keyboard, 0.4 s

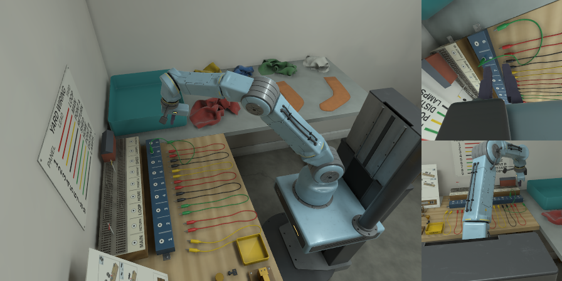R -179 700 846, -24 97 5, 97 24 10, 17. Base. Camera 865, 0 69 72, 100 0 0

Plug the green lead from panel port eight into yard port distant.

> d25 f3 w38 k14 e35 j3
